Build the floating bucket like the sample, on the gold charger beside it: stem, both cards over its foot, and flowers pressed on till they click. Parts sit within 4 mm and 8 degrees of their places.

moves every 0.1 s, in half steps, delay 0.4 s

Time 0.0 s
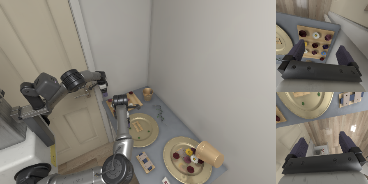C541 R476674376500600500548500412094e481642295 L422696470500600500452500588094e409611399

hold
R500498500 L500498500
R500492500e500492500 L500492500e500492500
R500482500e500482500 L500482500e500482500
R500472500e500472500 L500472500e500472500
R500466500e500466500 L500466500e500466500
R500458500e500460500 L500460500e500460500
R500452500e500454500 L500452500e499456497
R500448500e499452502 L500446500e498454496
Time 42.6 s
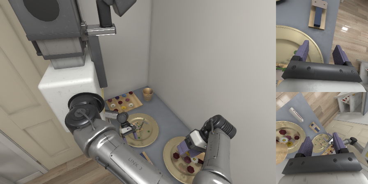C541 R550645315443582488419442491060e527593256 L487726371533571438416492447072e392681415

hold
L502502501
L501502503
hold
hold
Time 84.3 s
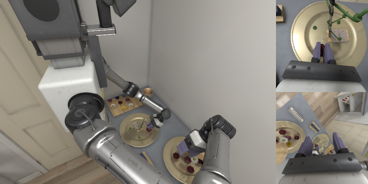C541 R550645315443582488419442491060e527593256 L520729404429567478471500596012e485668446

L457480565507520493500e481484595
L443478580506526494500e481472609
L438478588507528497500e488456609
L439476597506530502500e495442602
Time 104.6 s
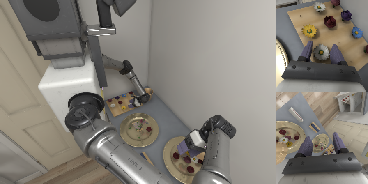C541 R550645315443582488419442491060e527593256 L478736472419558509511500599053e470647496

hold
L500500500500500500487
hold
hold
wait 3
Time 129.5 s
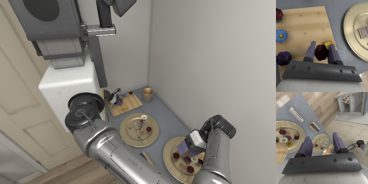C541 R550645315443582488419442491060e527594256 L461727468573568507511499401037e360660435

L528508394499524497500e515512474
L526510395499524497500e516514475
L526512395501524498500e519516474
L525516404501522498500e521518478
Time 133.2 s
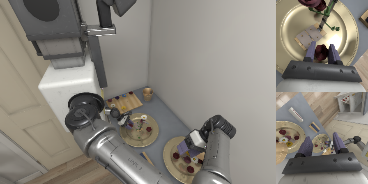C541 R550645315443582488419442491060e527593256 L486737409570567475468499405037e378674414

hold
hold
L500500500500500500512
hold
hold
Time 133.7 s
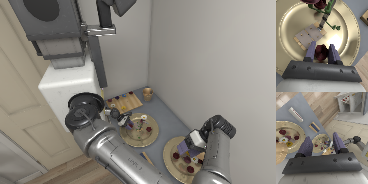C541 R550645315443582488419442491060e527593256 L486738409570567475468499405037e378674415

hold
hold
hold
hold
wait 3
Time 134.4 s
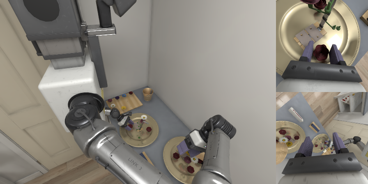C541 R550645315443582488419442491060e527593256 L486738409570567475468499405049e378674415

L500496500
L500492500
L499482502
L499472502
L499464502
L500462500e489492491
L499468502500500500463e491492492
L500480500e494496494
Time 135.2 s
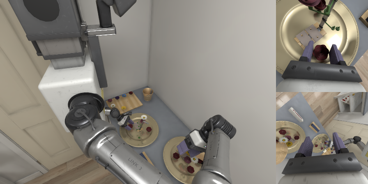C541 R550645315443582488419442491060e527593256 L486736409570567475468499405049e378673414

Le498498499
L500502500
L499506502
L500510500
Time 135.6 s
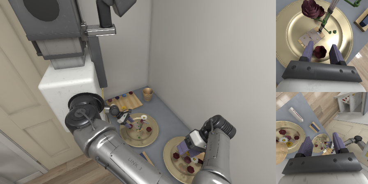C541 R550645315443582488419442491060e527594256 L485728410570567475468499405049e376672412

L500510500
L500512500
L500512500
L500510500
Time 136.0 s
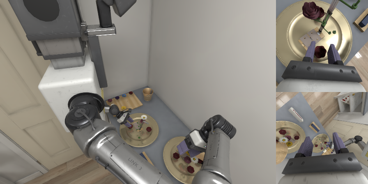C541 R550645315443582488419442491060e527593256 L485728410570567475468499405034e376671412

L498512499
L498512499
L498512499
hold
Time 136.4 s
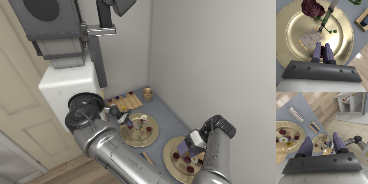C541 R550645315443582488419442491060e527593256 L485730410571566475468499405012e376672412

hold
L496508499
L496504499
L489496502
L484488506
L475482510
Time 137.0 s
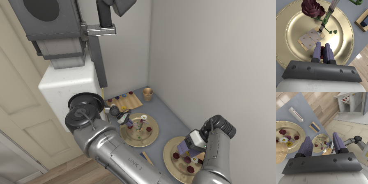C541 R550645315443582488419442491060e527593256 L486730410571566475468499405012e376672413

L468484513
L469488518501496498500
L476492522501492496500
L487496513e487488494
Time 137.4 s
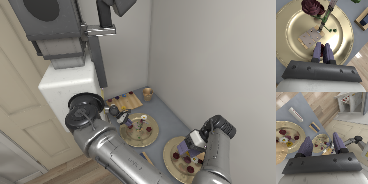C541 R550645315443582488419442491060e527594256 L484729410570567475468499405012e375671413

L494498506499498497500e501492469
Le509496449
Le515494440
L497500512501496496540e506492461
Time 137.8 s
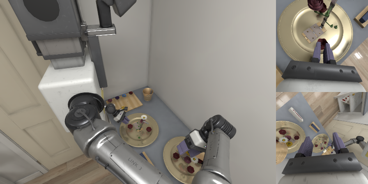C541 R550645315443582488419442491060e527593256 L478727414572566478470500405012e369667415

L491498532502486487540
L484496554501478479540
L479494565499472476540
L480492568499470473540
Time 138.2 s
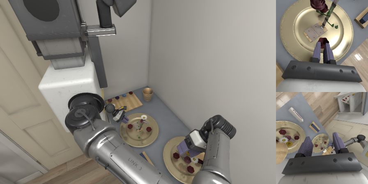C541 R550645315443582488419442491060e527594256 L477726414573565478471500404012e370666406

L479492570499470473532
L476494573500470474500e480484685
L475496575501470477500e499484674
L477494571500470474500e511486626
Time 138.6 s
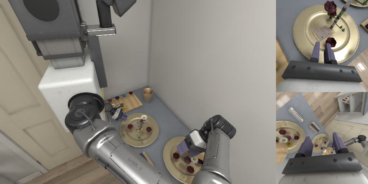C541 R550645315443582488419442491060e527593256 L474725424583555489485503401021e365663412

L477492571499470473500
L477490571499470473500
L477490571500468474500
L483486570501466477500
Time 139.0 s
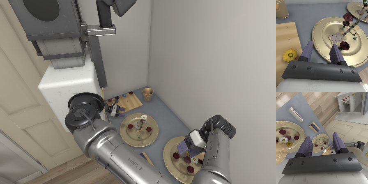C541 R550645315443582488419442491060e527594256 L469724438592539508507504400053e360660445

L490482567499466483500
L497476570498464489500
L502472570497462491500
L505470570495460492500
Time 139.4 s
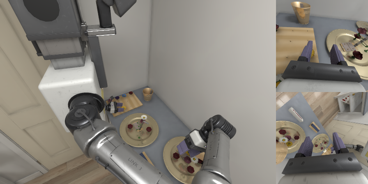C541 R550645315443582488419442491060e527594256 L464722453594521528528500404053e362658456

L506470568496460495500
L507468566496460495500
L507468566496460495500
L507468566494460494500
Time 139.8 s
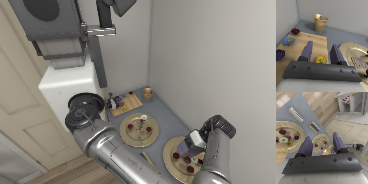C541 R550645315443582488419442491060e527594256 L463717470584512553554494416053e361660448

L506470568494462494500
L505470565496462495500
L507472559495460497500
L509478544492460497500
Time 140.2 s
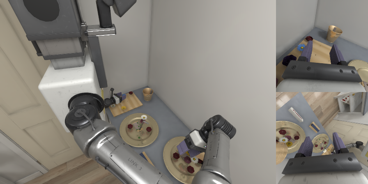C541 R550645315443582488419442491060e527594256 L464711482568512572573490433053e363664439

L514486530491462499500
L517494514489462502500e568538468
L520500499488462504500
L523508494487464506500
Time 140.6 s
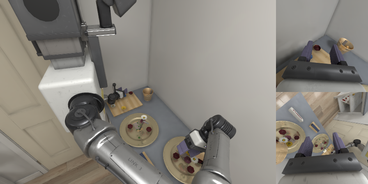C541 R550645315443582488419442491060e527594256 L465705496546513588588485456053e372671430

L523514498485464505500
L521524511484464506500
L520538528481466507500
L518552543480466509500
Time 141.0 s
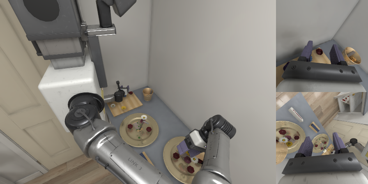C541 R550645315443582488419442491060e527593256 L469703499520520596597483483053e386679423

L516562556480466509500
L517566559480470509500
L515562558481472507500e583510552
L513548546484478506500
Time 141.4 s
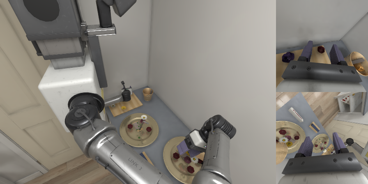C541 R550645315443582488419442491060e527593256 L473709501495532595599487509053e404686418

L510532533488484504500
L505520515493490503500
hold
L499502502
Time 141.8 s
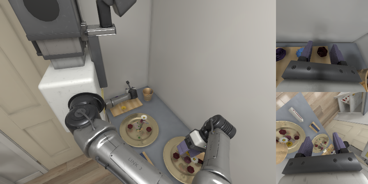C541 R550645315443582488419442491060e527593256 L477723515470544585594497535053e427689429

hold
hold
L500506500
L500514500
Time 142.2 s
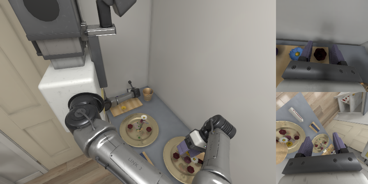C541 R550645315443582488419442491060e527593256 L478727518464547581591500541053e431689431

L500524500
L502530501
L501530498
L501526498
L501520498
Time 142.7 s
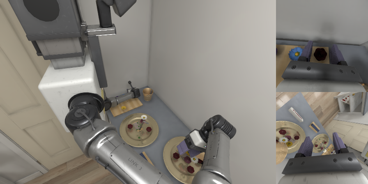C541 R550645315443582488419442491060e527593256 L478728518464547581591500540053e431689431

L500512500
hold
hold
hold
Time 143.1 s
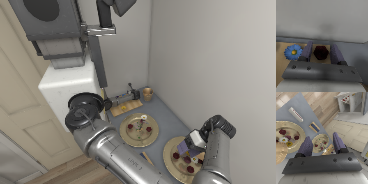C541 R550645315443582488419442491060e527593256 L478734518464547581591500540053e432689432

L500500500500500500484
hold
hold
hold
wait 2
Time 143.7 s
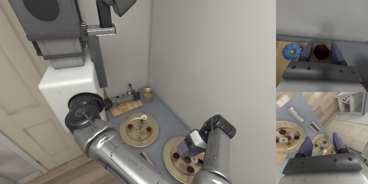C541 R550645315443582488419442491060e527593256 L478735518464547581592500540053e433689432

hold
hold
hold
hold
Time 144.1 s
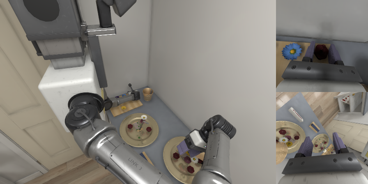C541 R550645315443582488419442491060e527593256 L478735518464547581592500540039e433689432

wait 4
L500496500
L500492500
L500488500
L500484500
L500486500
L500490500
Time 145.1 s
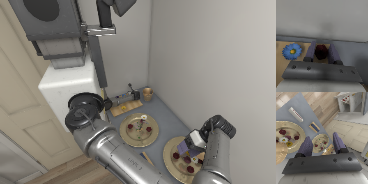C541 R550645315443582488419442491060e527593256 L478735518464547581592500540037e433689432

hold
L500498500
hold
hold
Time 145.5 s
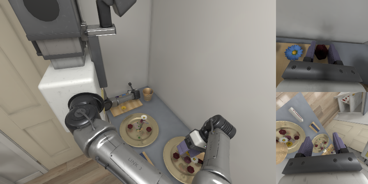C541 R550645315443582488419442491060e527593256 L478732518464547581592500540037e432689432

L500496500
L500492500
L500486500e492500502
L501482498
L502478489500504500500
L509476472499508497500
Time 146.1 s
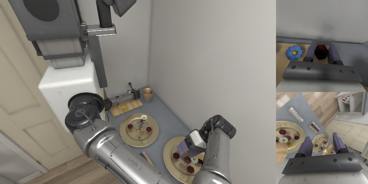C541 R550645315443582488419442491060e527593256 L478731518464547581592500540037e432689431

L515472448499514497500
L522468426502520497500
L523466405502526497500e454494439
L523468395502528497500e445490438
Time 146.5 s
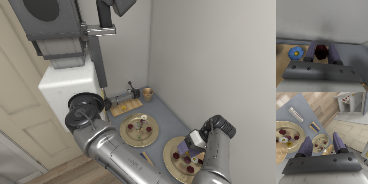C541 R550645315443582488419442491060e527593256 L478728517465547581592500539037e431689431

L518470392502528497500e443486437
L517474389502530497500e434486455
L512476386502530497500e427484474
L509480387502530497500e430482479
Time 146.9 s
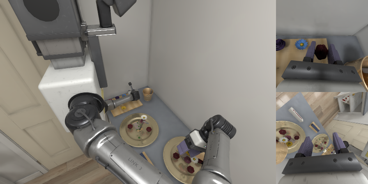C541 R550645315443582488419442491060e527593256 L482721503478547585596498527037e424689420

L510484385502530497500e434482495
L509490384501532498500e438482496
L502496387501532498500e444480487
L498504382501532498500e450478477
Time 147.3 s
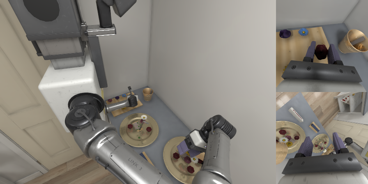C541 R550645315443582488419442491060e527594256 L486715480497547588600495506037e411686410

L497508381503532499500e455478478
L497510381502532501500e463482495
L497512384500532500500e469486504
L498512386500534500500e474488500
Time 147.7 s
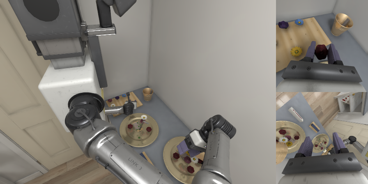C541 R550645315443582488419442491060e527593256 L487713456518546587598493483037e398682407

L500518390502534501500e483492496
L502524394501536503500e491496499
L509532406501538503500e500502507
L512538412502538504500e507506512
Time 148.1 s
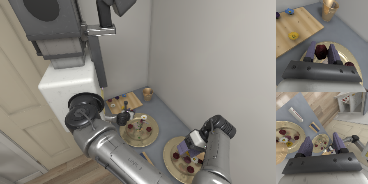C541 R550645315443582488419442491060e527593256 L487714431537545581592493461037e390678405

L516540417502540504500
L516542417501540506500
L513540425501538506500
L513536432501534506500
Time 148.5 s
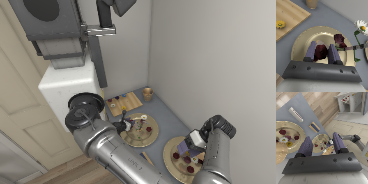C541 R550645315443582488419442491060e527594256 L487719409556545570579495439037e388677405

L508526451501524503500
L506516468501516503500
L503508485
hold
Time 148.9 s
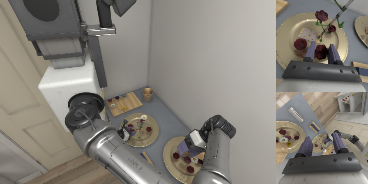C541 R550645315443582488419442491060e527593256 L490727391572546552560498420037e391678406

hold
hold
L505500503
L514500507
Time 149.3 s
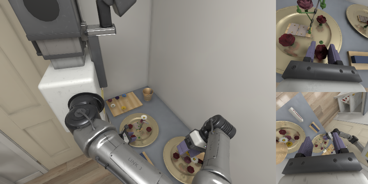C541 R550645315443582488419442491060e527593256 L492731384577547543549500413037e393680407

L529500514
L537502520
L542504523
L538504522498502499500
L530504517e523512513
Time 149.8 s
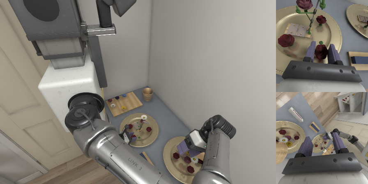C541 R550645315443582488419442491060e527593256 L493731384577547543549500413037e394680407

L518504512500500500500
L509504504
hold
L500502500
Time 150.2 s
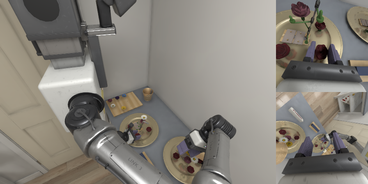C541 R550645315443582488419442491060e527593256 L501732389577547543549499413037e399682408

hold
hold
hold
hold
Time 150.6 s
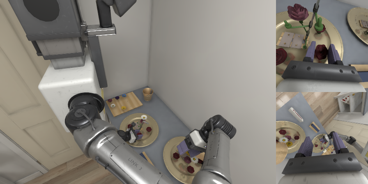C541 R550645315443582488419442491060e527593256 L504733390577547543549499413037e401683409

hold
L500502500
L500504500
L500508500
L499510502
L499510502
L500510500
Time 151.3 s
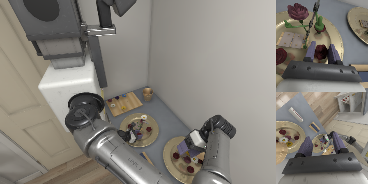C541 R550645315443582488419442491060e527593256 L504733390577547543549499413037e401683409

hold
L500504500
hold
hold
